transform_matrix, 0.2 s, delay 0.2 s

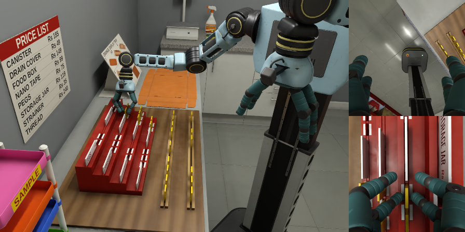R 364 -588 143, 30 25 -92, 64 -77 0, 25, tips 19 -22 131, 19 19 129, -19 14 131, -19 -14 131. L 539 133 491, 0 0 -100, 0 -100 0, 112, tips 19 66 131, 19 -66 131, -19 -66 131, -19 66 131. Base. Camera 1027 304 774, -64 -57 -51, -68 73 4
right matrix: 0.706 0.642 0.298 0.364 0.590 -0.766 0.253 -0.588 0.391 -0.003 -0.920 0.143; gripper: 0.025; thumb: 0.019 -0.022 0.131; index: 0.019 0.019 0.129; middle: -0.019 0.014 0.131; ring: -0.019 -0.014 0.131
left matrix: 1.000 0.000 -0.002 0.539 0.000 -1.000 0.001 0.133 -0.002 -0.001 -1.000 0.491; gripper: 0.112; thumb: 0.019 0.066 0.131; index: 0.019 -0.066 0.131; middle: -0.019 -0.066 0.131; ring: -0.019 0.066 0.131
base: 0.000 0.000 0.000

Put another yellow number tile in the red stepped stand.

right matrix: 0.706 0.642 0.299 0.348 0.590 -0.766 0.253 -0.579 0.392 -0.002 -0.920 0.210; gripper: 0.023; thumb: 0.019 -0.019 0.131; index: 0.019 0.019 0.131; middle: -0.019 0.017 0.131; ring: -0.019 -0.017 0.131
left matrix: 1.000 0.000 -0.002 0.539 0.000 -1.000 0.001 0.133 -0.002 -0.001 -1.000 0.492
